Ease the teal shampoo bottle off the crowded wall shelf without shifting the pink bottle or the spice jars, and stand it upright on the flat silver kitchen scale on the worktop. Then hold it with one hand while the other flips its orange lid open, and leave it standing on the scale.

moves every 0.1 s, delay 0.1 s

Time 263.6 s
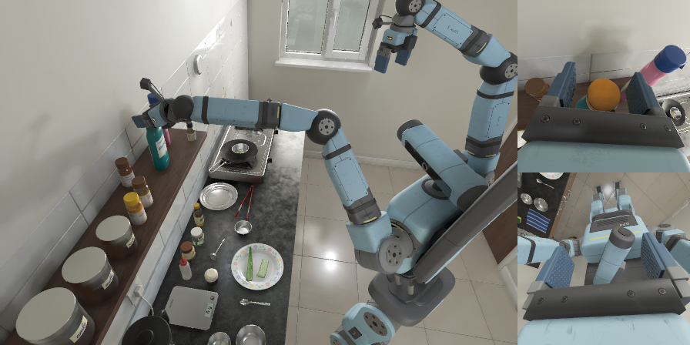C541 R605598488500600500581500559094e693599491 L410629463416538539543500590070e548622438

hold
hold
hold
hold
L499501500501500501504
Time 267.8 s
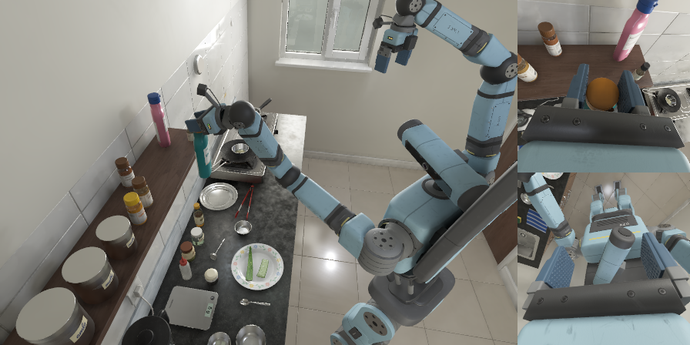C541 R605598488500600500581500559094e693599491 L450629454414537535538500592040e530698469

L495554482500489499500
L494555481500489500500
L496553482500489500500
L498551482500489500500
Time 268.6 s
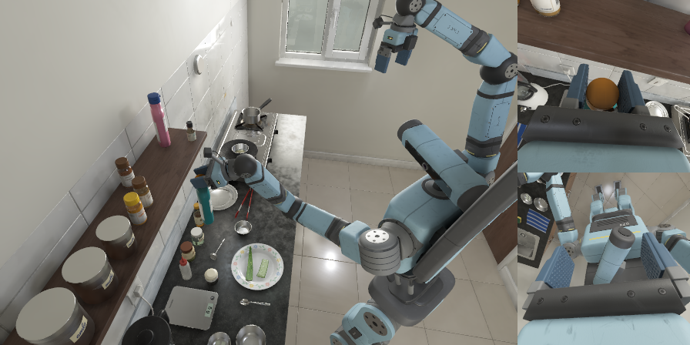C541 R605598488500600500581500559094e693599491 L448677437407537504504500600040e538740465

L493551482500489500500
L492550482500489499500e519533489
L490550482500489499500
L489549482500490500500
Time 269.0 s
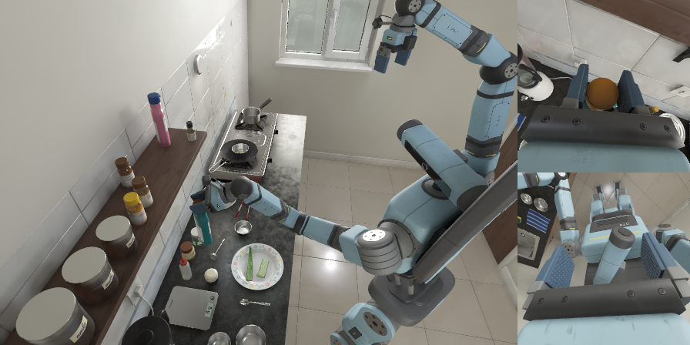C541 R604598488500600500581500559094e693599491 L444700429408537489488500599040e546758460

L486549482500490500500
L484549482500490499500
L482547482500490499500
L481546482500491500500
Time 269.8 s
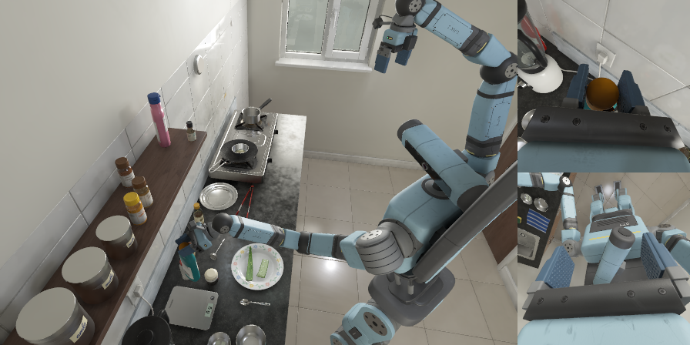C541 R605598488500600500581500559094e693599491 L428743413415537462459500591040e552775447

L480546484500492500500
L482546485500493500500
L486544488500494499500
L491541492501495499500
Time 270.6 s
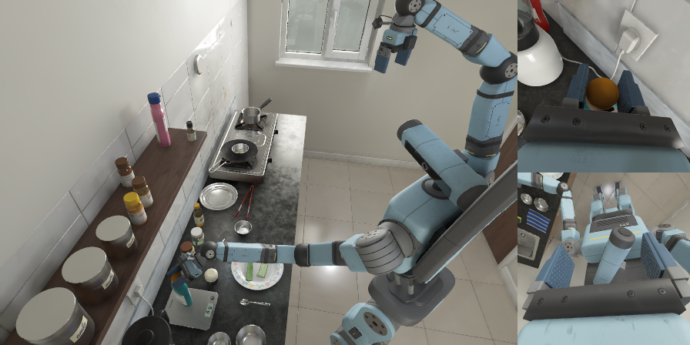C541 R604598488500600500581500559094e693599491 L417782404422537450446500584040e551782436

L501509500
L501501500
hold
hold
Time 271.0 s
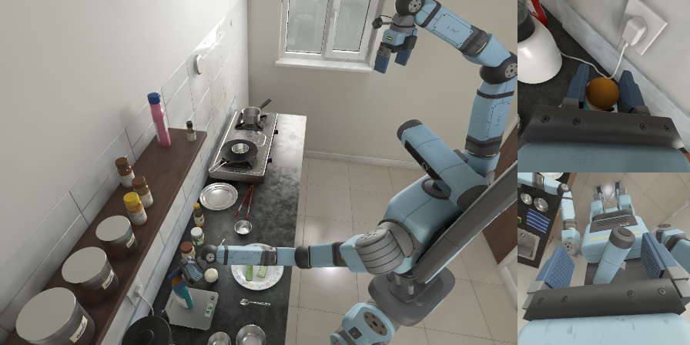C541 R604598488500600500581500559094e693599491 L417786404422538450446500584040e552783435

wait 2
L500501500
L501503500
L501505500
L501505500
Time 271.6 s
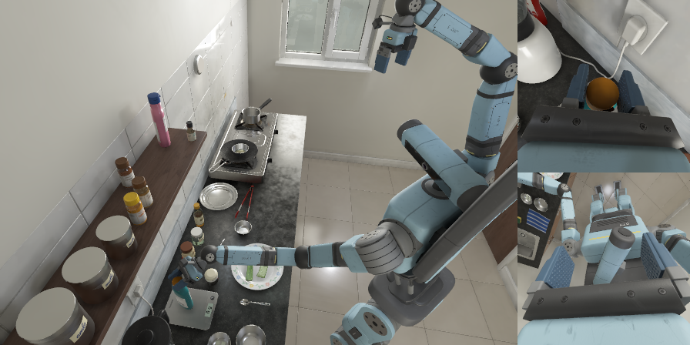C541 R604598488500600500581500559094e693599491 L417786404422538450446500584040e552784435

L500504500
L500504501
L500505501
L501505500
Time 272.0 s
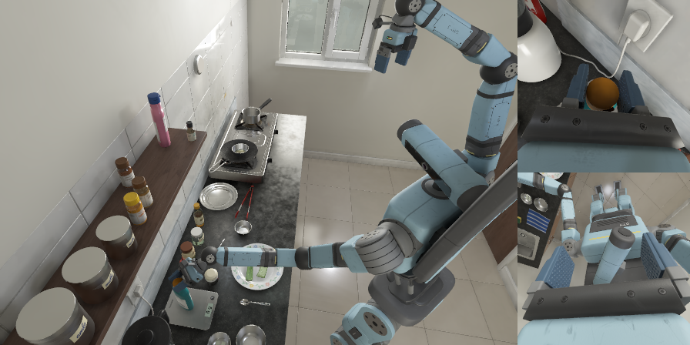C541 R605598488500600500581500559094e693599491 L417789404422538450446500584040e552784434

L501499500
hold
hold
hold
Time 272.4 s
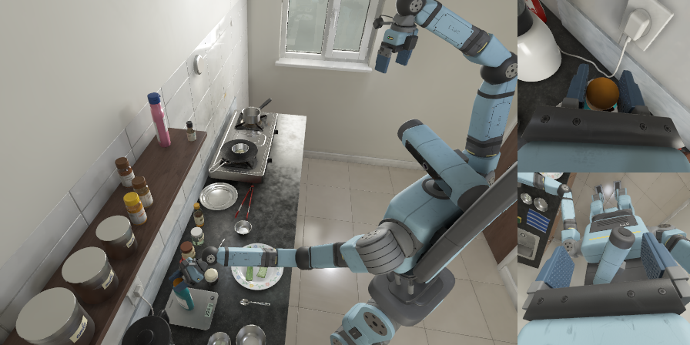C541 R605598488500600500581500559094e693599491 L417789404422538450446500584040e552784434

hold
hold
L500499500500500500540
L499499500500500500540
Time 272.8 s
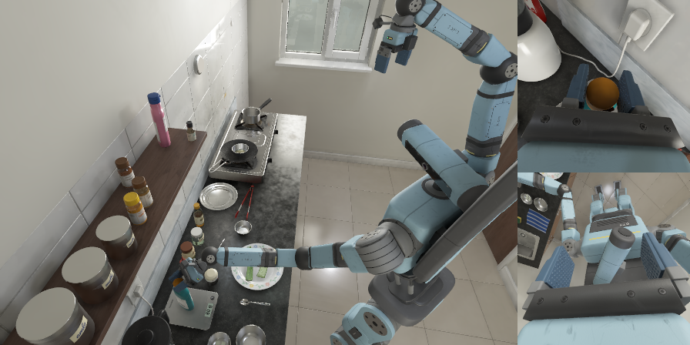C541 R605598488500600500581500559094e693599491 L417789404422538450446500584040e552784434

L500499500500500500540
L501500500500500500531
hold
hold
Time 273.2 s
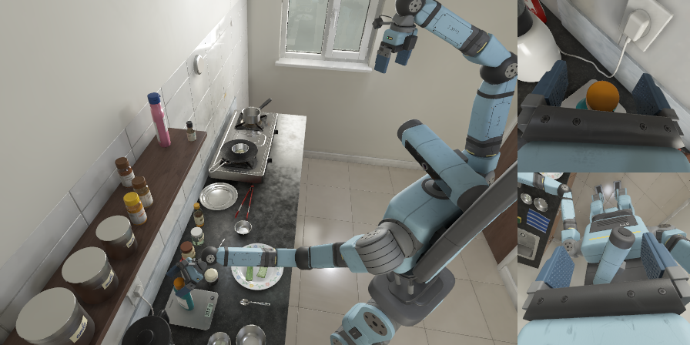C541 R605598488500600500581500559094e693599491 L417789404422538450446500584091e552784434

hold
hold
hold
hold
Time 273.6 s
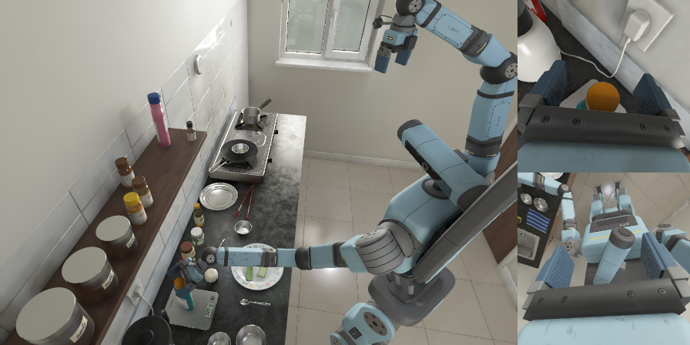C541 R605598488500600500581500559094e693599491 L417789404422538450446500584094e552784434

hold
hold
hold
hold
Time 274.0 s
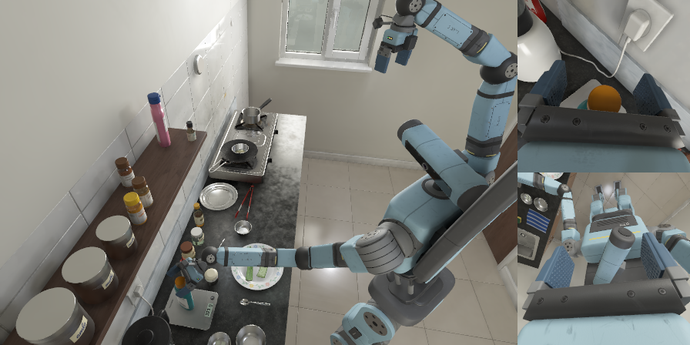C541 R605598488500600500581500559094e693599491 L417789404422538450446500584094e552784434

hold
hold
hold
hold
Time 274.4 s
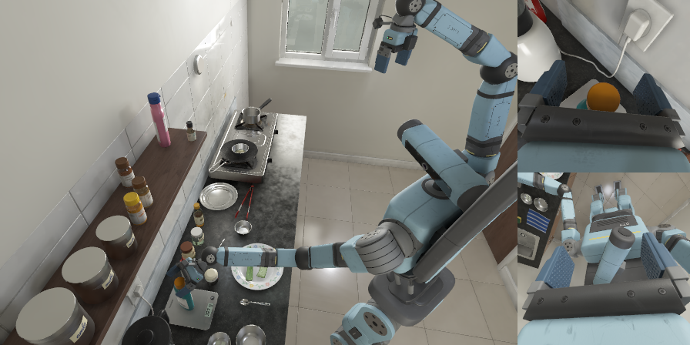C541 R605598488500600500581500559094e693599491 L417789404422538450446500584094e552784434

hold
hold
hold
hold
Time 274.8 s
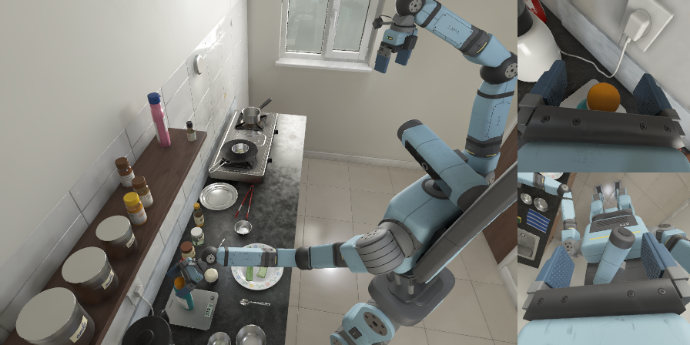C541 R605598488500600500581500559094e693599491 L417789404422538450446500584094e552784434

hold
L500504502500506500500
L501507503500513501500
L503509503499516501500
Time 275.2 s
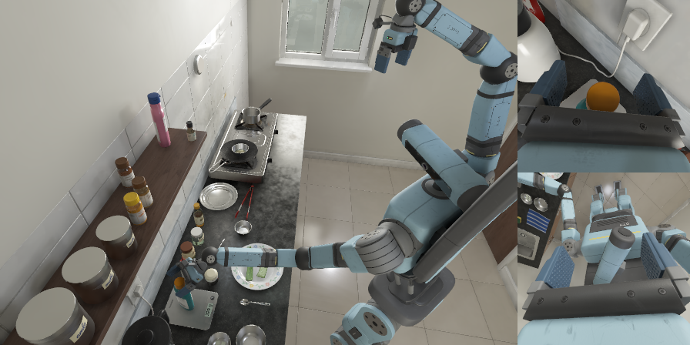C541 R605598488500600500581500559094e693599491 L417790404420538453449500586094e553785433

L504508504499517501500
L503509504500518501500
L503509505500519501500
L504509505500518501500
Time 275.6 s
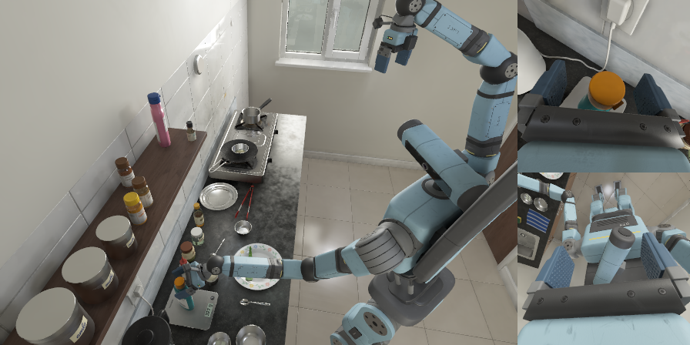C541 R605598488500600500581500559094e693599491 L418793406410536474472500596094e558792422

L504509505500518501500
L503510505500519501500
L503510504500519501500
L502512502500519500500
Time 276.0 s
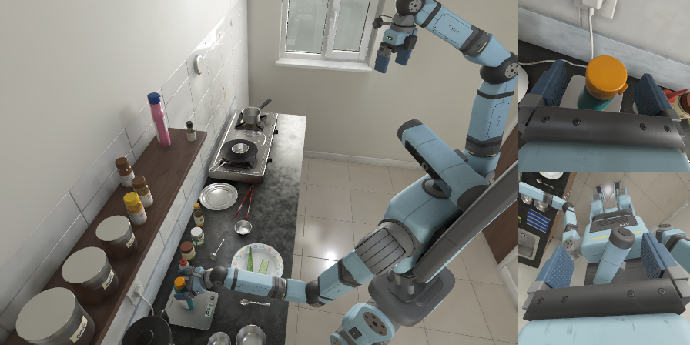C541 R605598488500600500581500559094e693599491 L420797409406534500500500600094e561799398

L500513502500519500500
L500514502500519500500
L500514501500518500500
L500514501500518500500
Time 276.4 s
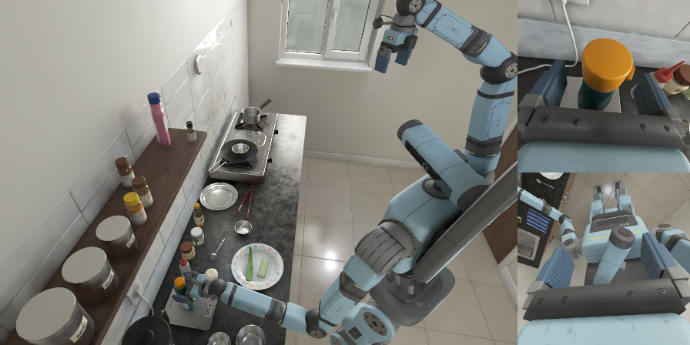C541 R605598488500600500581500559094e693599491 L420803410410534526528500596094e557797369

L501513501500518499500
L501512500500516499500
L500509499500512500500
L500505499500507500500
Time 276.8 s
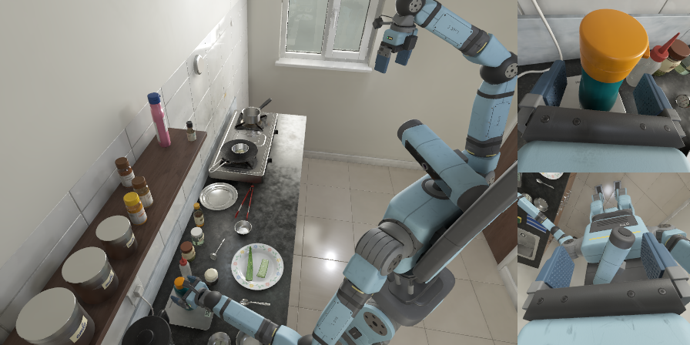C541 R605598488500600500581500559094e693599491 L421807411418534546549500587094e546782341

hold
L500500500
L500500500500500500460
L500500500500500500460
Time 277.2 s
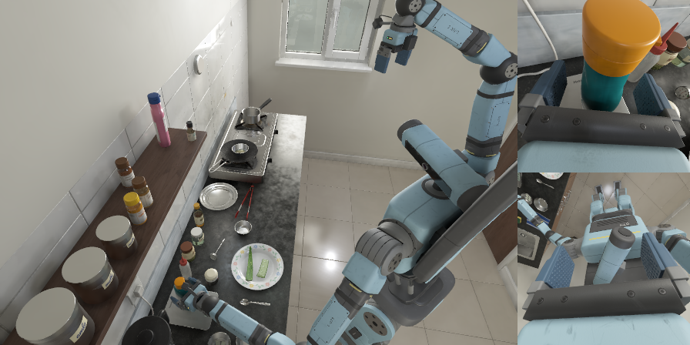C541 R605598488500600500581500559094e693599491 L421810410422534553556500583094e540774334

L500500500500500500460
L500500500500500500460
L500500500500500500480
L500500500
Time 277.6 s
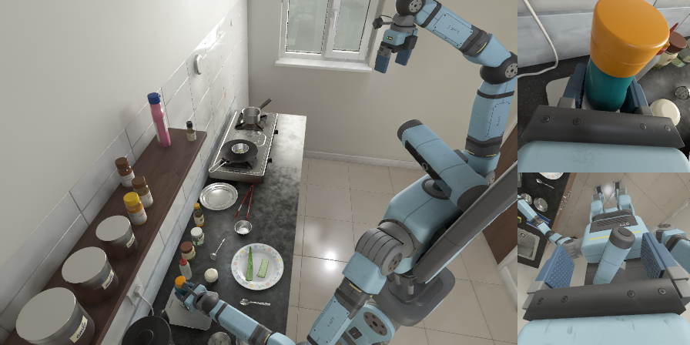C541 R605598488500600500581500559094e693599491 L421810410422534553556500583044e540774334

hold
hold
R495511499498501503500e504502510 L500492500500500500504
R489523498497501507500e508504523 L500482500
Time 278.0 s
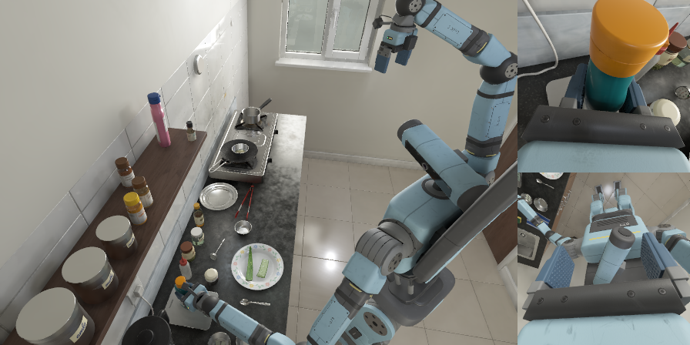C541 R605598488500600500581500559094e693599491 L421810410422534553556500583043e540774334

R484534498496502510500e508508536 L500472501500500500500
R482541498494502512500e506514546 L501466501
R480545497493502513500e502519552 L504462503
R477547495493503514500e499522552 L508461506501501501500
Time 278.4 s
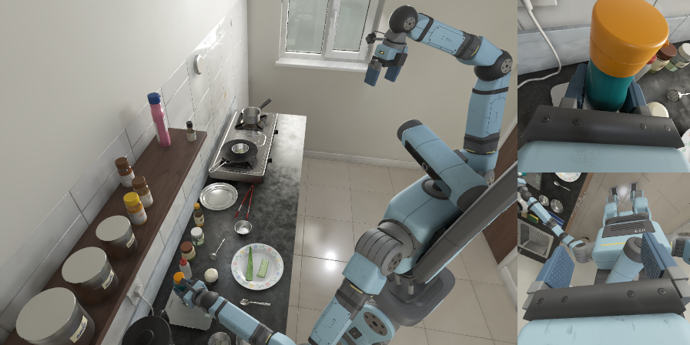C541 R598612486487599494582514556094e696602506 L421799410422535553556500583043e541774333

R476548494493503515500e500520540 L516468511500503501500
R477548494493502515500e503515528 L525476517500505500500
R478548494493502514500e502512521 L532484520501506500500
R478548495493503514500e500511518 L534490522501506500500
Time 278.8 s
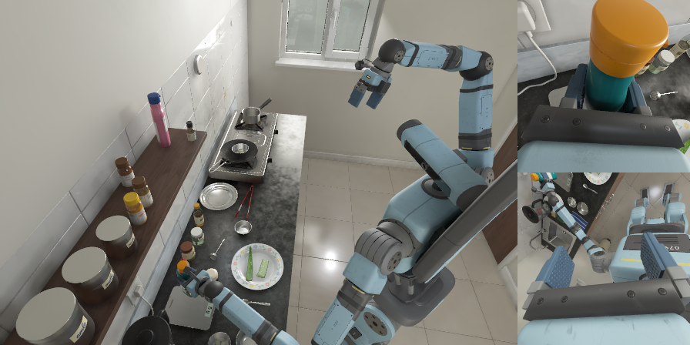C541 R587633484466593485578537550094e696610523 L428786415425535556559500580043e544774331

R477548496493503514500e497511515 L535496524500506500500
R476548497493503515500e495510513 L535497524500506500500
R476548497493503515500e492508510 L535497524500507501500
R477548496493503514500e488506506 L536497524500507501500
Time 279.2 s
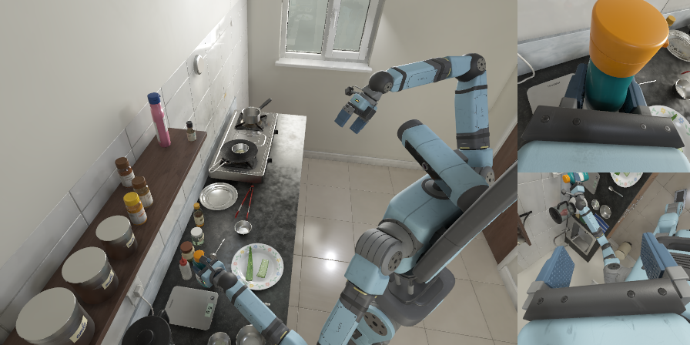C541 R577654482446581478570558542094e695615530 L443783425430535562566500575043e550778331

R477547495494503514500e484503500 L536497523500506500500
R477547496494503514500e480499491 L535497523501506500500
R477548496493503514500e476492479 L535497523501507500500
R476548495493503515500 L535497523500507500500
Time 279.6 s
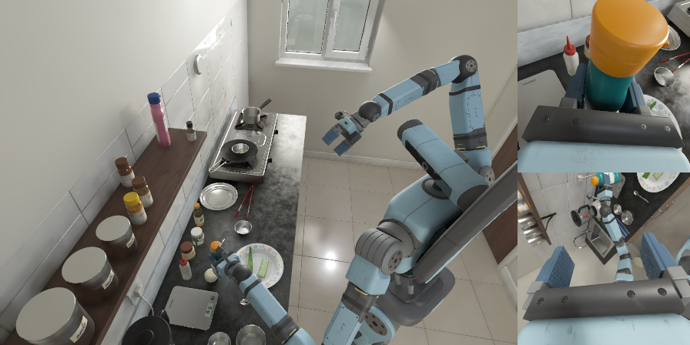C541 R567674480430566473557575533094e688616530 L459782436436534569573500568043e556781331

R477548495494503515500 L535497523500506500500
R478547496494503514500e452492451 L535497522500506500500
R478546498494503514500 L535497522500506500500
R477547500494503514500e445523488 L535496524500507500500
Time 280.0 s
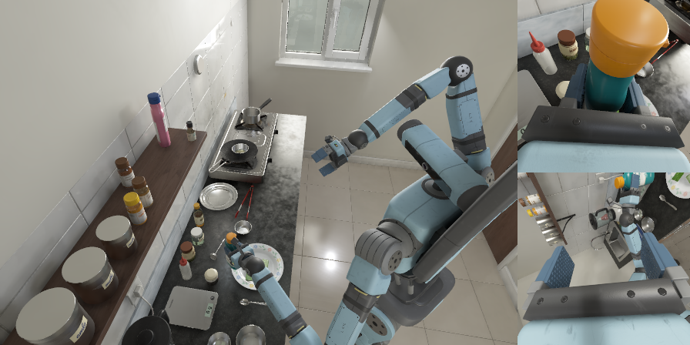C541 R557695477417546469541589522094e671612512 L474781446443534574579500561043e560784333

R478548500494503514500e448540516 L536496525500507500500
R478547499494503514500e453556538 L536498525500506500500
R479546498494503514500e459569549 L535497524500506500500
R479545496494503513500e465581552 L534496522501506500500
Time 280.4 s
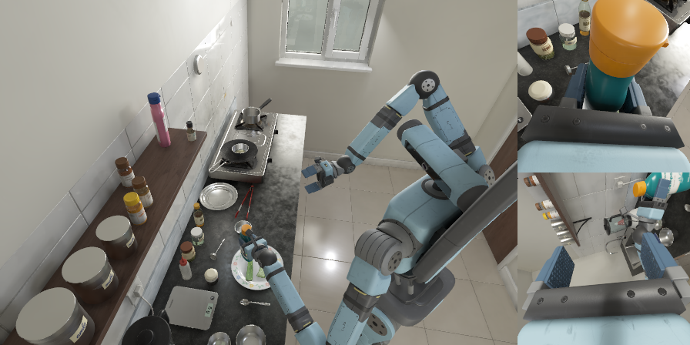C541 R547716476408524469522597511094e649628516 L489780456450535579585500553043e563788337

R478541495494502512500e474586548 L530497519501506500500
R477536495495502510500e483586541 L526498516500505500500
R477532495497502507500e488579529 L520498513500504500500
R477528494498501504500e491570518 L515498509
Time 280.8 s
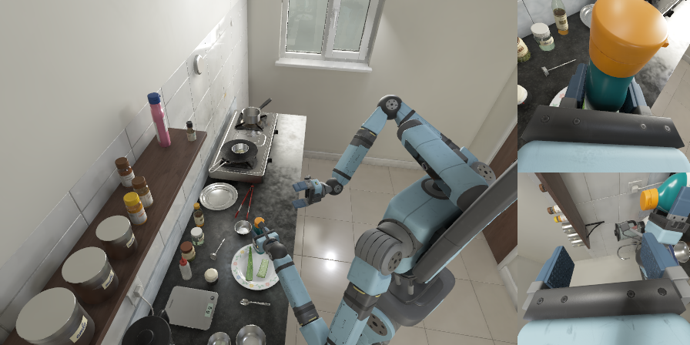C541 R537734474404505472504600502094e636664536 L503779465457534583589500546043e566791341

R475524493499500502500e493562510 L508499504500501500500
R473521493e490548499
R476518494e489530492
R481513494e491524493
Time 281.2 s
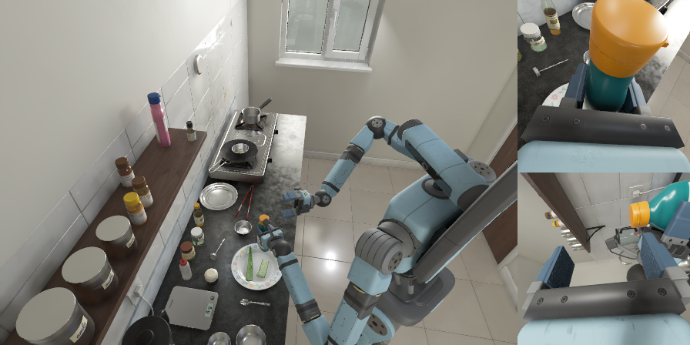C541 R526746471404500473500600500094e632691541 L507779468459535584590500544043e567791342

R490506497
hold
L502499500
hold
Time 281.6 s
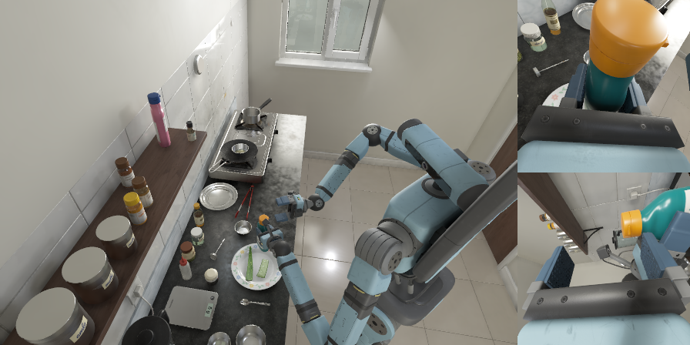C541 R521749469404500473500600500094e630698539 L506779468459535584590500544043e567791342

R499500499
R494502498
R488503496e497516497 Le500501500
R486502496e498523497
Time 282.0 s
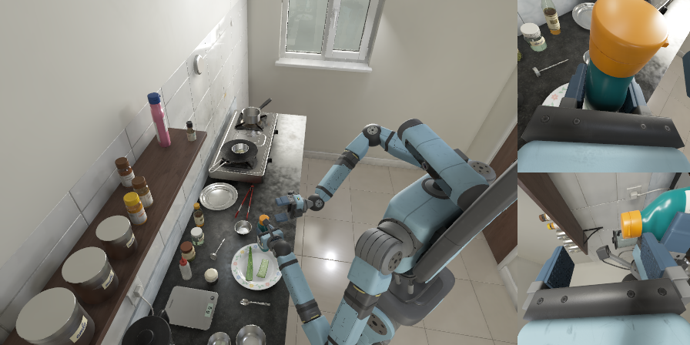C541 R520749469404501473500600500094e629698538 L507779468459535584590500544043e567791342

R487501497e497515496
R490499497
R492498497
R495497498
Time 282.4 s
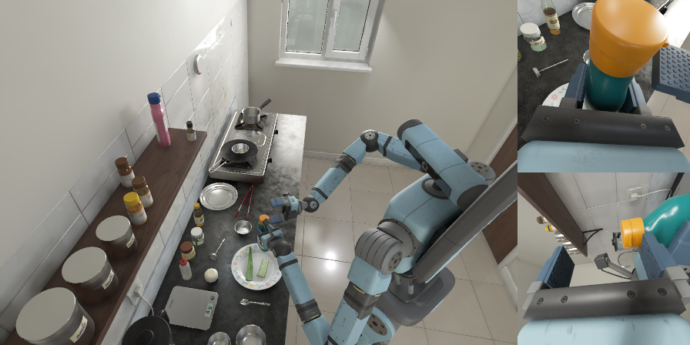C541 R514750468404501472501600500094e628704536 L507779468459535584590500544043e567792342

R498497499
R499495500
R500494500
R501493500
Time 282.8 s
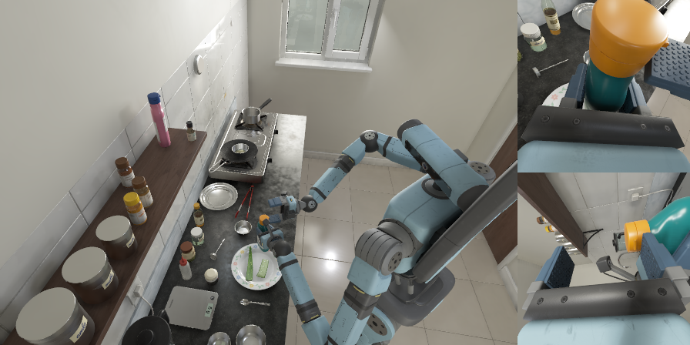C541 R512749467404501472501600500094e627704535 L507778468459535584590500544043e567791342

R500493500
R500492500500500501500
R500490500
R499490500
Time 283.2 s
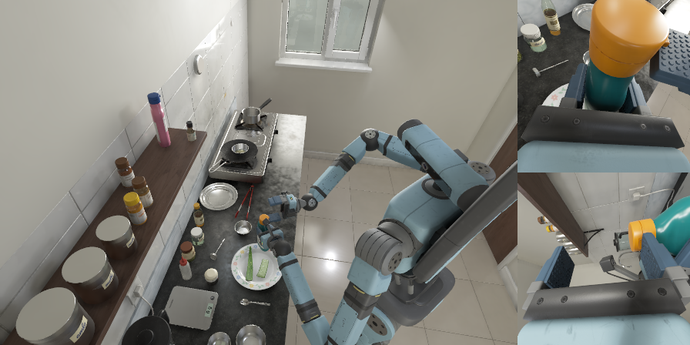C541 R512746467404501472501600500094e627702535 L507778468459534585590499544043e567792342

R498489500
R496494499 L500500500
R494495498
R492496497
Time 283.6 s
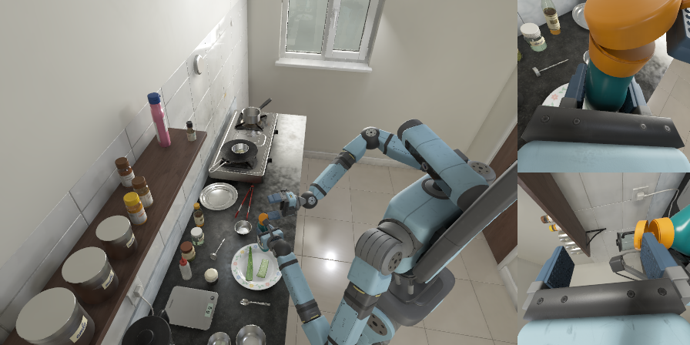C541 R511742467404500472500600500094e627699535 L507779468459535584590500544043e567791342

R489497496
R486498496
R485500495
R484500496
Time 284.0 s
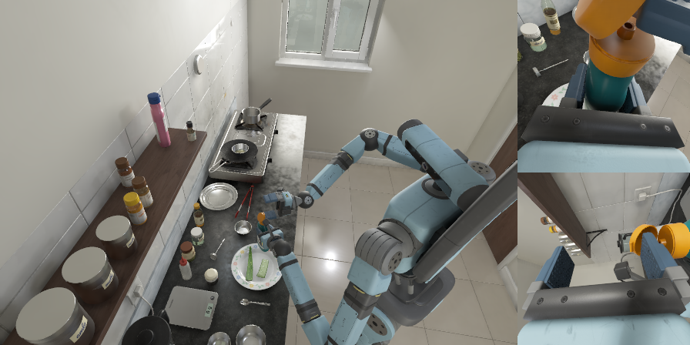C541 R507741465404500472500600500094e625700532 L507779468459535584590500544043e567792342

R484500495e492512489
R487499496e496515493
R491500498e498513496
R496499499e499507498
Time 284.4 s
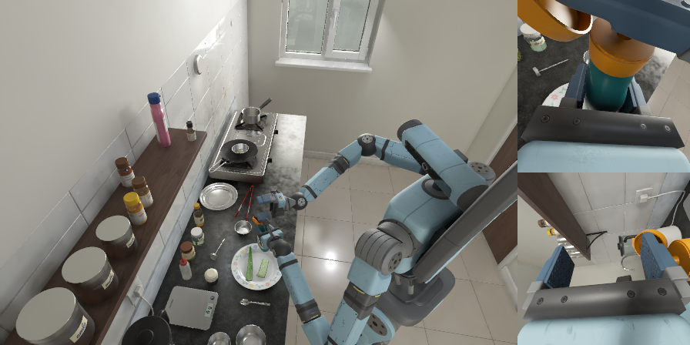C541 R500741463404500472500600500094e622704528 L506779468459535584590500544043e567791342

hold
hold
R500500500
R502500501
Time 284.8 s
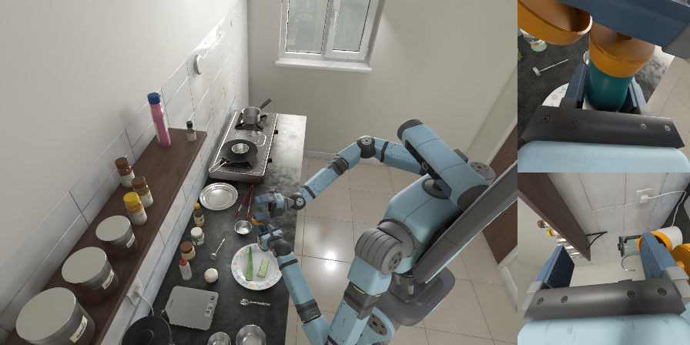C541 R499741463404500472500600500094e622706527 L507779468459535584590500544043e567791342

R514498504
R528495508 L499499499
R539491511 L491499494500499501500
R544489512 L481500487500497501500
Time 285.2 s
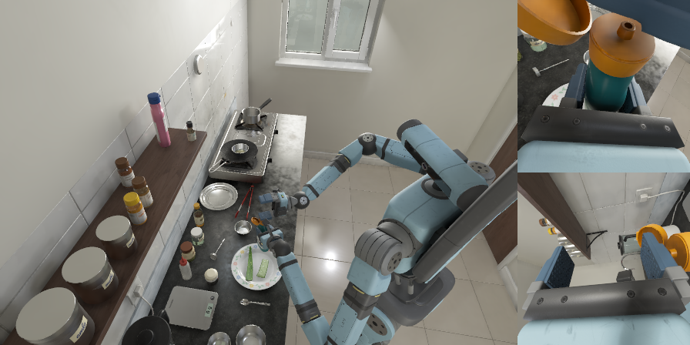C541 R504740465404500473500600500094e625703532 L506779468459535584590500544043e567791342

R545486512 L470502479500494500500
R543484511 L463503475500493500500
R540483511 L458502472500493500500
R536484510 L456502471500492500500e492492490
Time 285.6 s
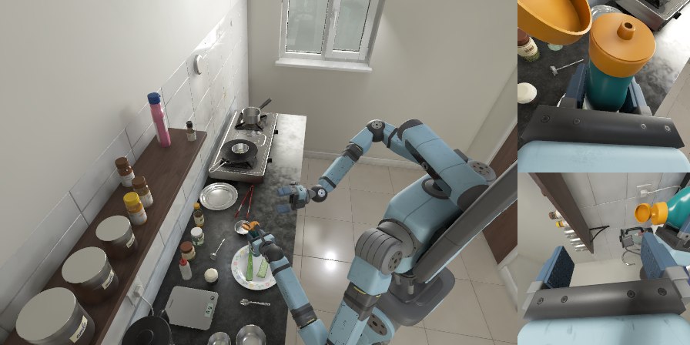C541 R524734470404500473500600500094e636694545 L494779460453534581586500550043e564788337

R528488508 L456503471500492500500e493494493
R519491505 L456503471500492500500
R510495502 L455502470500492500500
L455502470500492500500
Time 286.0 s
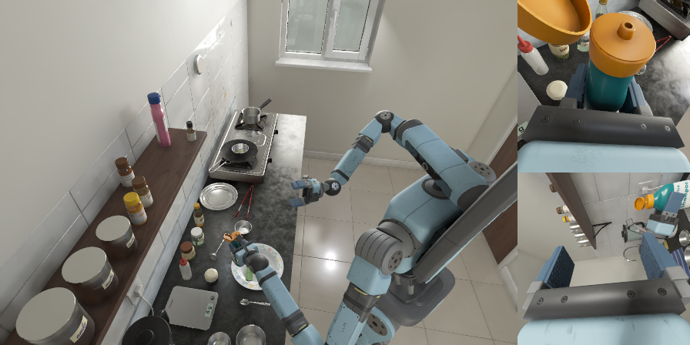C541 R536729474404500473500600500094e645687552 L475781447444534575580500560043e559784333

L455503470500491500500
L456503470500491500500
L456502471500492501500
L456501470500492501500
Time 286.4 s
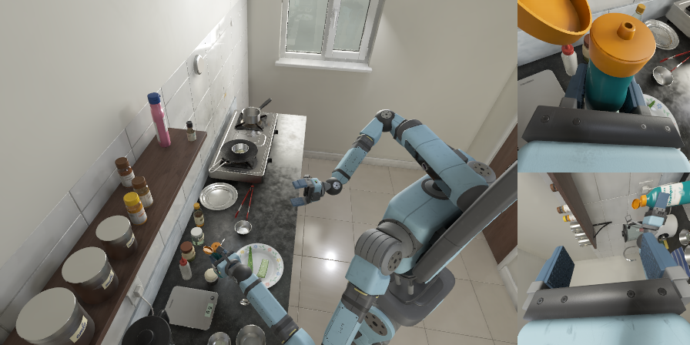C541 R537728474404500472500600500094e645687552 L455782433435535568572500569043e554780331

L456502470500492500500
L456503470500492500500
L458507471500492500500
L460513473500493500500
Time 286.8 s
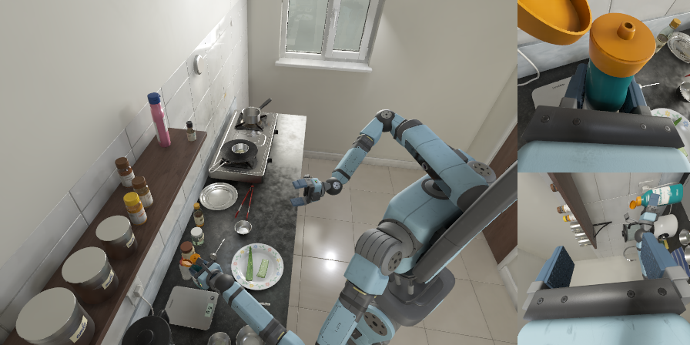C541 R537728474404500472500600500094e645687552 L435784420427534560563500577043e547776330

L469526479500494500500
L480538486500496500500
L492540494
L499535498
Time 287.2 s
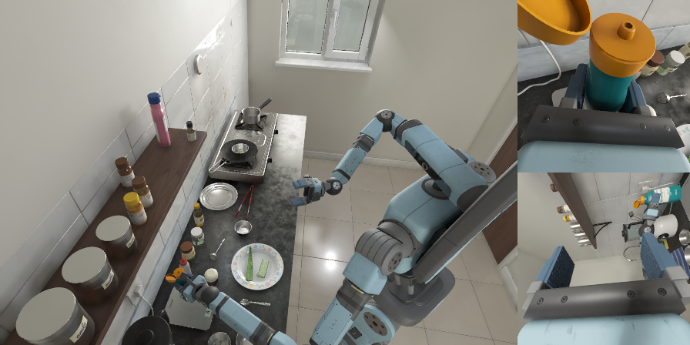C541 R537728474404500472500600500094e645687552 L421795411422534553556500583043e542774332

L502526501
L502517501
L501512501
L501509500
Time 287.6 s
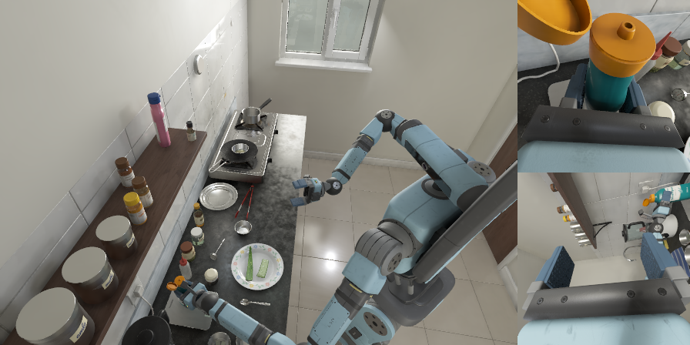C541 R537728474404500472500600500094e645687552 L421807410422534553556500583043e541774334

L501505500
L501501500500500500540
L500499500500500500540
L500499500500500500540
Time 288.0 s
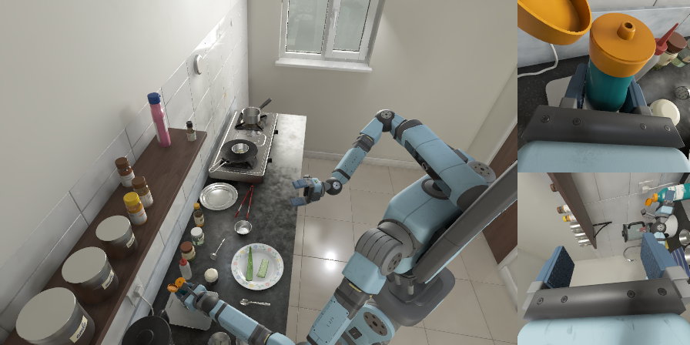C541 R537728474404500472500600500094e645687552 L421810410422534553556500583043e540774334

L501500500500500500540
L501501500500500500524
hold
hold
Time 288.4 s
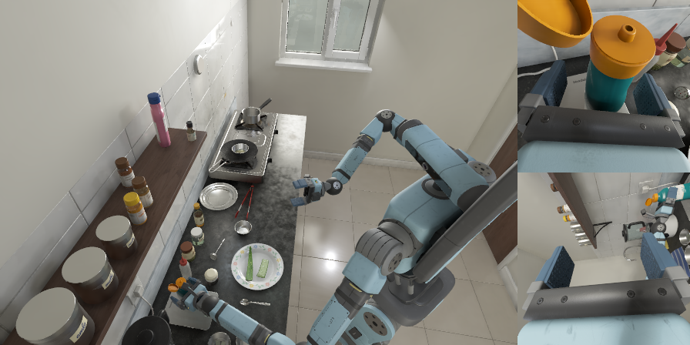C541 R537728474404500472500600500094e645687552 L421809410422534553556500583094e540774334

hold
hold
hold
hold
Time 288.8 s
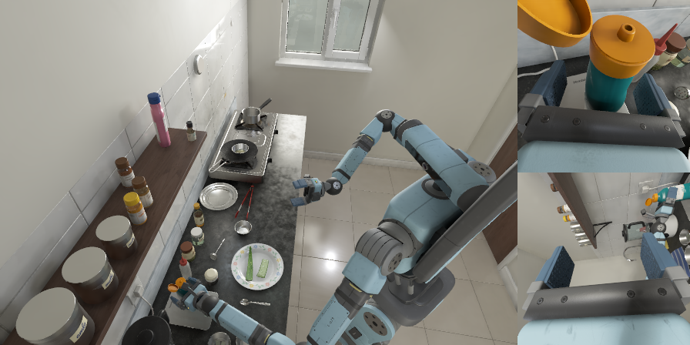C541 R537728474404500472500600500094e645687552 L421809410422534553556500583094e540774334

L513495491
L526488482
L535480476
L537474474
